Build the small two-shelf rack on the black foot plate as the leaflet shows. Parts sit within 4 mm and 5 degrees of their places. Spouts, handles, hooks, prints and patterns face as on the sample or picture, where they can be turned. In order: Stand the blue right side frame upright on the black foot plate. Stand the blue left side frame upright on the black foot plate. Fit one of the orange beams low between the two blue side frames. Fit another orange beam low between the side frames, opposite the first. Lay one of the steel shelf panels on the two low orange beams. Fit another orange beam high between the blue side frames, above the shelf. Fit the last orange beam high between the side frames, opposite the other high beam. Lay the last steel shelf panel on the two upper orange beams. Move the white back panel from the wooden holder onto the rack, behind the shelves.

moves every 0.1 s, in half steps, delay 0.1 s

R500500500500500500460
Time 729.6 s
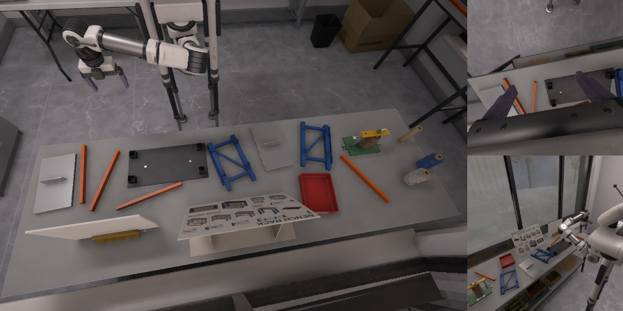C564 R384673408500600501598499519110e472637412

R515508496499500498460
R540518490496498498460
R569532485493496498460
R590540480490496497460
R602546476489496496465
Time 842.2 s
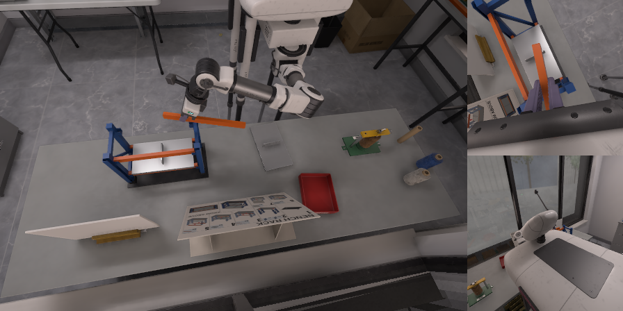C564 R456662366457590500504502600012e565642374

R384488502501488504500e384506512
R383492501501486504500e384510519
R383498501501486504500
R381500502500486503500
R384504502501486504500
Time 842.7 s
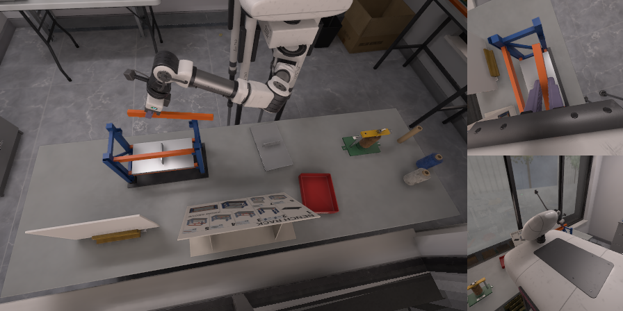C564 R429661367454589497494501600012e541643378

R387510503499488506500
R402526499499490506500
R424542499500492503500
R458550497
R486550495
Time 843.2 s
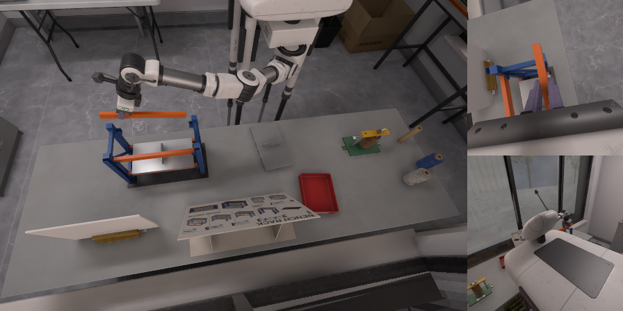C564 R404667368452587493485500599012e516645391

R501532494
hold
R501500502
hold
hold
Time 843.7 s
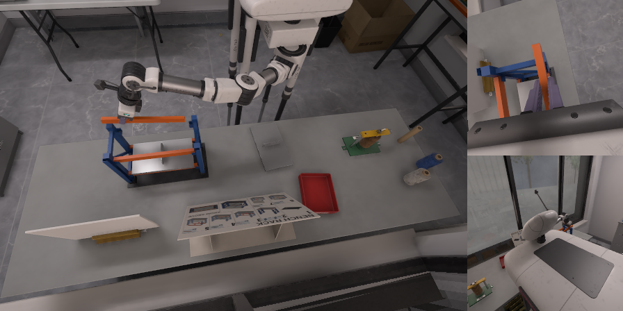C564 R403673368452587493485500599012e516649390

hold
R517504502500498497500
R531508504
R537508502
R530508503
R518512504502500493500
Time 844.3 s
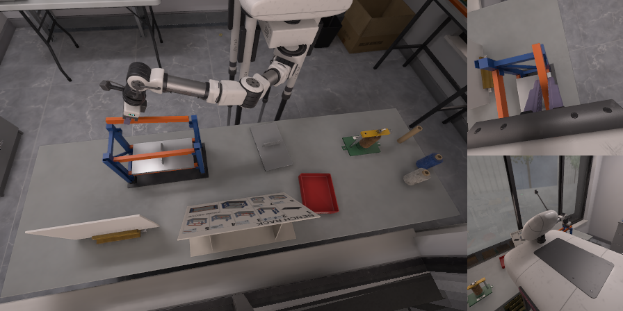C564 R409674368452587492484500599012e523649385

R507516502503500488500
R501520502502500486500
R500520500502500486500
R500520500
R497520500501500492500
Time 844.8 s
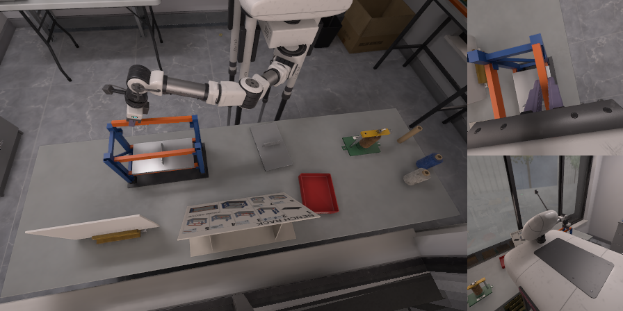C564 R410678369460591493484500599012e520650387

R497520500
R497518500501500494500
hold
R500504500
hold
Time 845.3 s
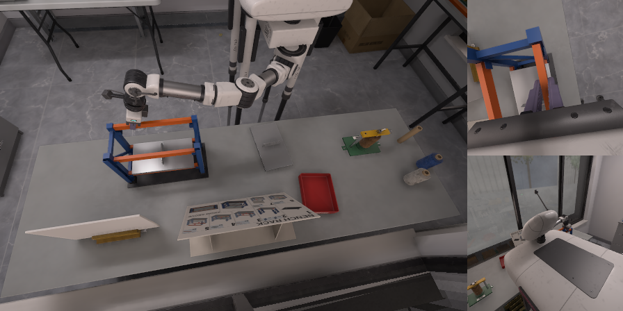C564 R409683369464593494484500599012e517651388

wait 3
R500502500
R500508500
R500512500
R503510500
R501510502
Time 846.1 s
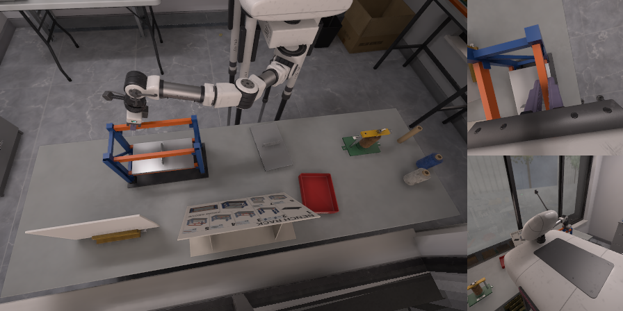C564 R409685368464593494484500599012e517652388

R501510502
R498512501
R500510500
R500510500
R501510502
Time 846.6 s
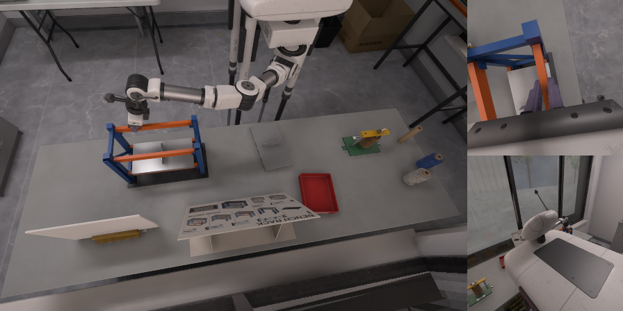C564 R409688368464593494484500599012e518654387

R501512502
R501510502
R500506500
R500498500500498500500
R500496500
hold
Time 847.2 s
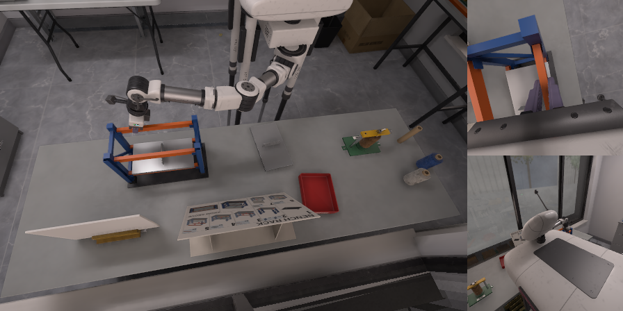C564 R410689369464593494484500599012e518654387

hold
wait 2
R500500500500500500514
R500498500
R500498500500498500500
hold
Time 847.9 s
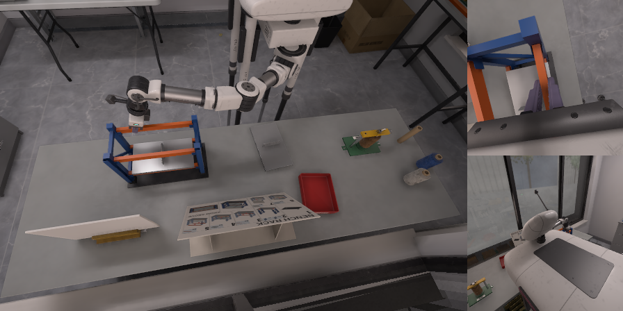C564 R409689369464593494484500599012e518654387

hold
hold
hold
hold
hold
hold
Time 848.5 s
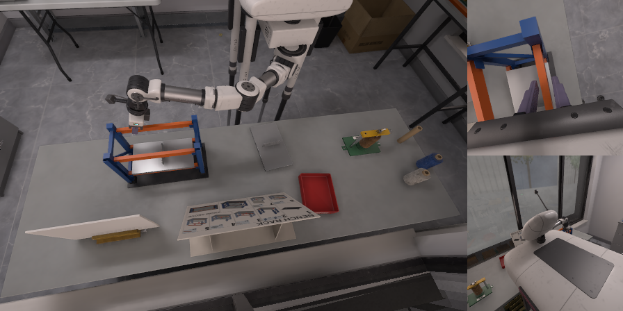C564 R409689369464593494484500599026e518654387

R502474499
R508450501500500500503
R540440507
R577448512500500497500
R604458512502498496500
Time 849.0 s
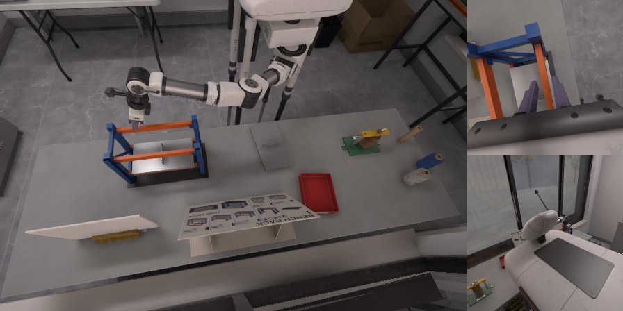C564 R414680369464593494484500599029e520650386

R612464516502498496500
R616472518502500496500
R616476518501500494500
R618482517502500493500
R619488518
